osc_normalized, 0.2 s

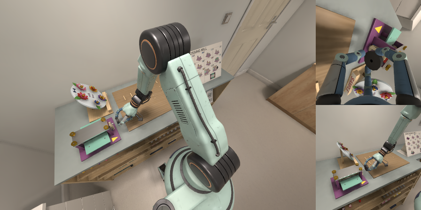R 411 243 69, -4 74 -68, 12 68 73, 42, tips 0 -17 147, 24 14 146, -37 19 149. Base. Camera 33 176 691, 50 -27 -82, -47 -88 0

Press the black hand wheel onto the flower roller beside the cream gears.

[-0.005, 0.030, -0.001, 0.000, 0.000, 0.000, 0.63, 0.000, 0.000, 0.000, 0.000, 0.000, 0.000, 0.000, 0.000, 0.000, 0.000, 0.000, 0.000]
